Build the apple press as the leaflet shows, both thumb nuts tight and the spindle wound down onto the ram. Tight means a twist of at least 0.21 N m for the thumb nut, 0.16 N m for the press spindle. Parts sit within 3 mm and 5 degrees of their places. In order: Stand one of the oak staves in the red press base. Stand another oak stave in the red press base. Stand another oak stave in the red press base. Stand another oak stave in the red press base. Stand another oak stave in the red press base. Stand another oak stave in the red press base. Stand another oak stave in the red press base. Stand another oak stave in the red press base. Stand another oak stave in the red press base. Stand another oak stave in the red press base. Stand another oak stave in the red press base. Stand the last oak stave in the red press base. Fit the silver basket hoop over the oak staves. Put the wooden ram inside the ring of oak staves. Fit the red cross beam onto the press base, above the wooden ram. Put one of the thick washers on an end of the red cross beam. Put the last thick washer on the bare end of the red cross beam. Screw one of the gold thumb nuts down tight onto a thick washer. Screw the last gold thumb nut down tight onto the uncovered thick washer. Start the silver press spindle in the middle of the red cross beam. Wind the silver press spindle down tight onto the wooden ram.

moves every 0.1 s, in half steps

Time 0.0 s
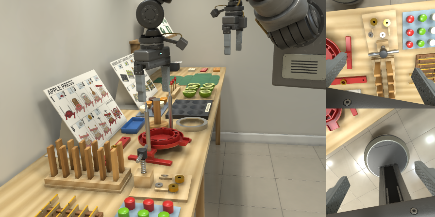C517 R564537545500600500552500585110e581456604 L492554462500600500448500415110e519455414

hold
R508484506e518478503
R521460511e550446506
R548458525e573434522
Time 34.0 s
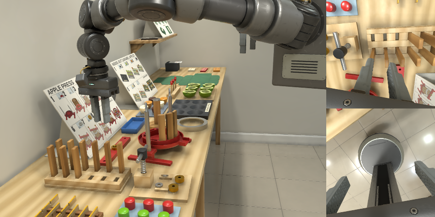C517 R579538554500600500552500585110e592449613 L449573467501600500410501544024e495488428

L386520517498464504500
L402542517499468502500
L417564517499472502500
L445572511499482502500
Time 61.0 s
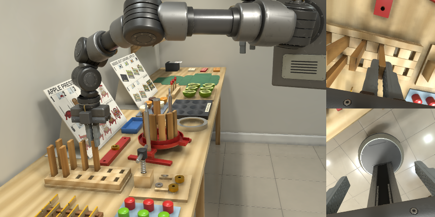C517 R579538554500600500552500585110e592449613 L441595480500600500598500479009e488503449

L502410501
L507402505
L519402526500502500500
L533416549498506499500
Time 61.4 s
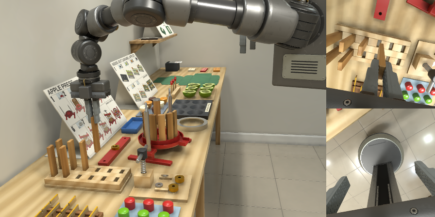C517 R579538554500600500552500585110e592449613 L443578482500600501598500478009e490491447

L544434569498508499500
L551446580498508499500
L554454582500508500500e508458536
L556454583500508500500e512452542
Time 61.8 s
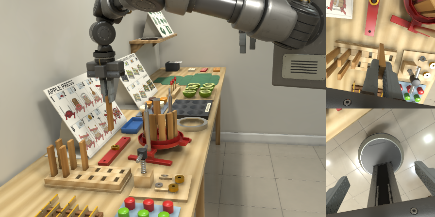C517 R579538554500600500552500585110e592449613 L454565499499600500596500472009e492483452

L557454581501508498500e513456545
L556454583501508498500e517454551
L554454582501508498500e518454554
L554454582500508500500
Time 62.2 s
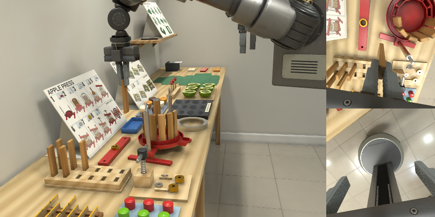C517 R579538554500600500552500585110e592449613 L464557514500600500595500467009e495473463

L554454582500508500500
L555462580500508500500e526464561
L550492576500508500500e522478560
L544530565500506500500e508506551
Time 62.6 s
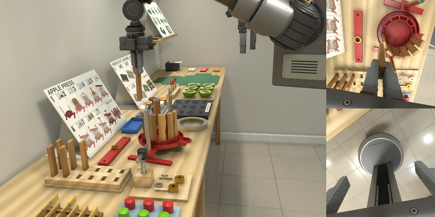C517 R580538554500600500552500585110e592449613 L476551532499600499592500461009e500466475

L528570540501504498500e487540531
L510596517e473564512
L501608503
L499608497
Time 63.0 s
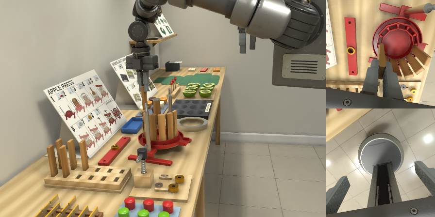C517 R579538554500600500552500585110e592449613 L479571536501600500592499460009e496478480

L500588500
L502566501
L502536501
hold
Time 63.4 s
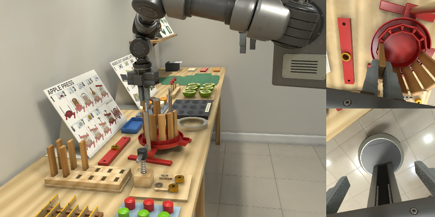C517 R579538554500600500552500585110e592449613 L479583536500600500592500460009e494487482

hold
hold
hold
hold
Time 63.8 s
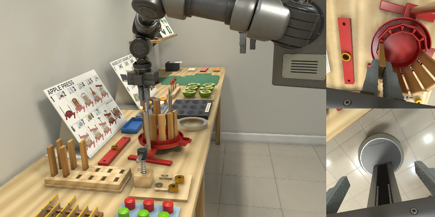C517 R579538554500600500552500585110e592449613 L479582536500600500592500460009e493487482

L498512499
L498522499
L498528499
L500526500
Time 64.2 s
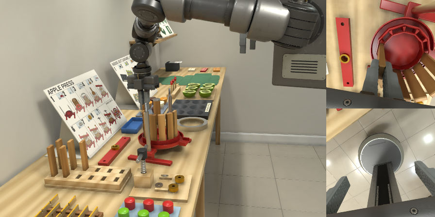C517 R579538554500600500552500585110e592449613 L479586536500600500592500460009e493490482

L500524500
L500522500
L500514500
hold
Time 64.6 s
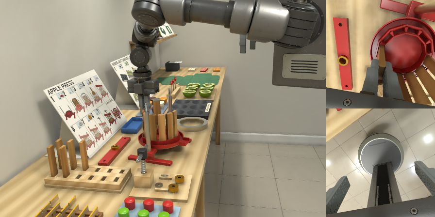C517 R580538554500600500552500585110e592449613 L479590536500600500592500460009e493492483

hold
L500502500500500500515
hold
hold
hold
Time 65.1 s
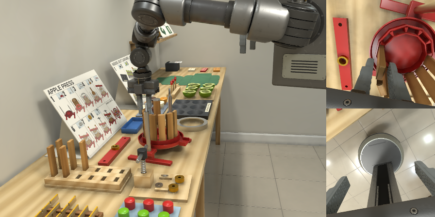C517 R579538554500600500552500585110e592449613 L479590536500600500592500460024e493493483

hold
hold
hold
hold
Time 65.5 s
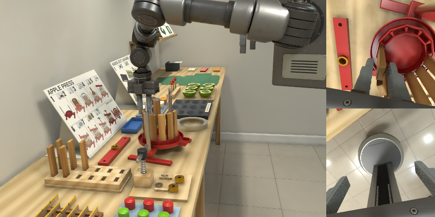C517 R579538554500600500552500585110e592449613 L479590536500600500592500460024e493493483

hold
hold
L500470500
L499438497
L490416487500498500500
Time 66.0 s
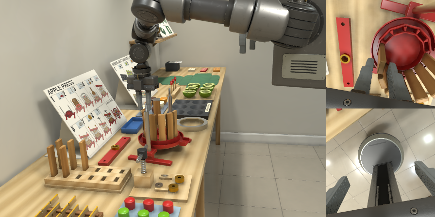C517 R579538554500600500552500585110e592449613 L478584536500600500592500460024e493489482

L478420471500496500500
L455444448500494500500
L437474429500494500500
L425494416500492500500
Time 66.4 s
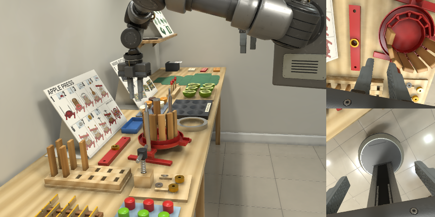C517 R580538554500600500552500585110e592449613 L470573526500600500593500464024e493482473

L425498416500492500500
L427500417500492500500
L427500417500492500500
L427504417500490500500
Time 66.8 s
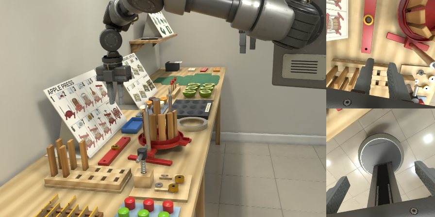C517 R579538554500600500552500585110e592449613 L456572511500600501595500468024e492483463

L427508417497490501500
L427516417497492501500
L429526422499492502500
L435544429499494502500e487560499
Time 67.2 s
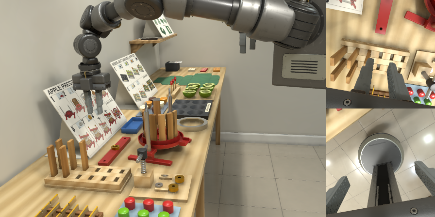C517 R579538554500600500552500585110e592449613 L439576492500600500597500475024e490488460

L444560437500494500500
L464566456500496500500
L479560478499498502500
L494536493
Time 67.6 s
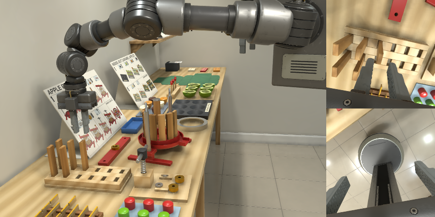C517 R579538554500600500552500585110e592449613 L431588482500600500598500478024e488500462

L500514500
hold
hold
L500500500
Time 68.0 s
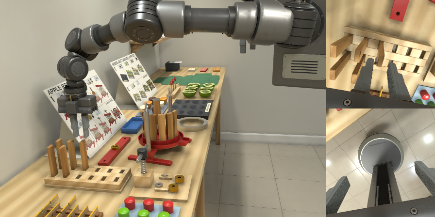C517 R580538554500600500552500585110e592449613 L431590482500600500598500478024e488502462

L500510500
L500526500e498524504
L500540500e497538507
L500544500
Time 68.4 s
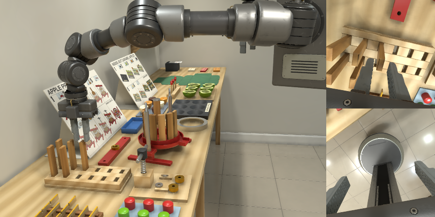C517 R580538554500600500552500585110e592449613 L431595482500600500598500478024e488506463

L500534500
hold
hold
hold
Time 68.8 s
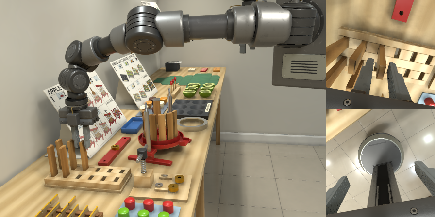C517 R579538554500600500552500585110e592449613 L431599482500600500598500478024e488509464

L500500500500500500476
L500500500
hold
hold
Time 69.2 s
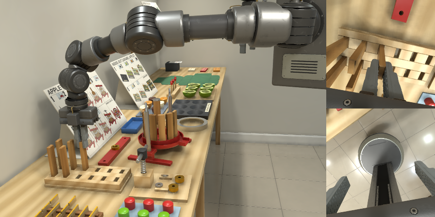C517 R579538554500600500552500585110e592449613 L431599482500600500598500478009e488509464

hold
hold
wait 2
L500468500
L502432501
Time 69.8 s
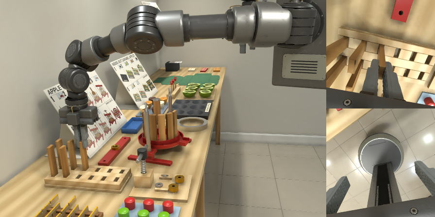C517 R579538554500600500552500585110e592449613 L431597482500600500598500478009e488508463

L503400503
L511392509500502500500
L530402532500510500500
L550424556501520498500
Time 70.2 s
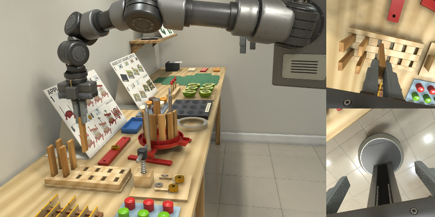C517 R579538554500600500552500585110e592449613 L433577485499600500597501476009e489493460

L564442573499526497500
L570450580498528499500
L574454586500528500500e513450514
L573458583501528498500e517450522
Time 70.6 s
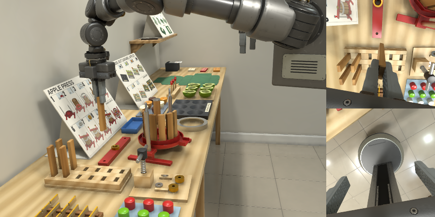C517 R579538554500600500552500585110e592449613 L447566501499600500590501457009e492483460

L574458582501528498500e515458530
L573456583501528498500
L571456583500528500500e519460543
L573458583500528500500e526450550
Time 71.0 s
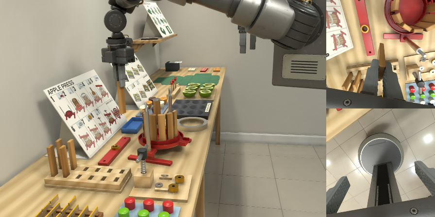C517 R579538554500600500552500585110e592449613 L462557518499600500580500440009e495474467

L574458582501528498500
L574460582501528498500
L570480580500528500500
L564510573500526500500
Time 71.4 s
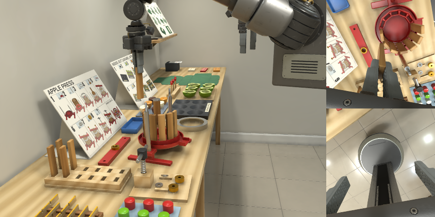C517 R580538554500600500552500585110e592449613 L477550535499600500566500425009e501467478

L543556551501518498500
L519594526
L504614506
L500616500
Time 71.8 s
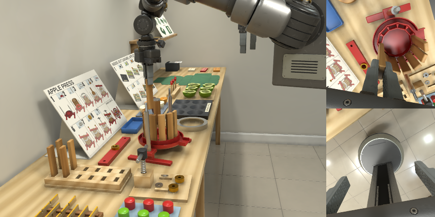C517 R579538554500600500552500585110e592449613 L483566542500600500560500420009e498476485

L501598498
L502574501
L500542500
hold
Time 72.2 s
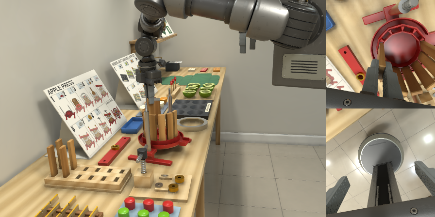C517 R579538554500600500552500585110e592449613 L484582542500600500560500420009e495487487

hold
L501498498
hold
L500506500
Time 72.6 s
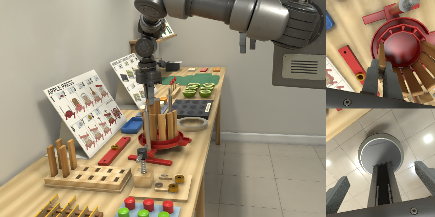C517 R579538554500600500552500585110e592449613 L483582542500600500560500420009e495487487

L500516500500502500500
L501524498
L501526498
L500524500
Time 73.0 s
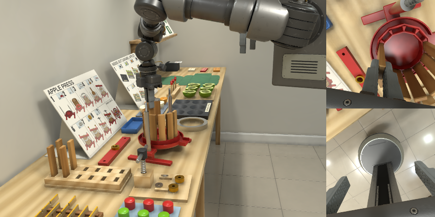C517 R579538554500600500552500585110e592449613 L483587542500600500559500420009e494490487

L500524500
L502518501
hold
hold
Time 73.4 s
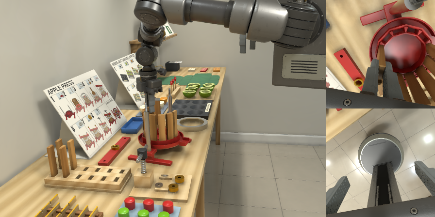C517 R579538554500600500552500585110e592449613 L484590542500600500560500420009e494492488

L500500500500500500515
hold
hold
hold
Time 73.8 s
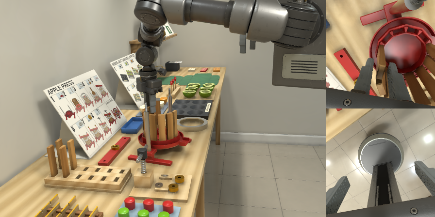C517 R579538554500600500552500585110e592449613 L483590542500600500560500420024e494492488

hold
hold
R500498500
R500488500e500488500 L500490500e498494499
